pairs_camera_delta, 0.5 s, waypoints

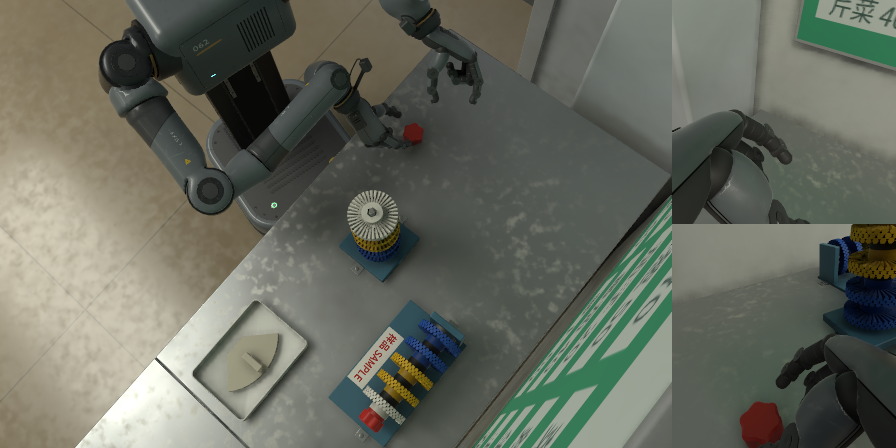R 145 -214 1600, 73 1 69, 19 96 -21, 37, tips 17 9 124, 27 82 125, 6 44 74, -13 40 66. L 231 -252 1376, 3 87 49, -100 2 2, 37, tips 17 -10 123, 27 -83 125, 6 -44 75, -13 -40 67. Base. Camera 1534, -12 -29 -95

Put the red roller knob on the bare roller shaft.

R: position x=+25 y=+7 z=+35 rotation rx=+0.4 ry=-0.2 rz=+0.4 grip=+1 thumb thumb_x=+0 thumb_y=+0 thumb_z=+0 index index_x=+0 index_y=+0 index_z=+0 middle middle_x=+0 middle_y=+0 middle_z=+0 ring ring_x=+0 ring_y=+1 ring_z=-1 | L: position x=+0 y=+1 z=+0 grip=-1 thumb thumb_x=+0 thumb_y=+0 thumb_z=+0 index index_x=+0 index_y=+0 index_z=+0 middle middle_x=+0 middle_y=+0 middle_z=+0 ring ring_x=+0 ring_y=-1 ring_z=-1 | base forward=+0 left=+0 turn_left=+0.1
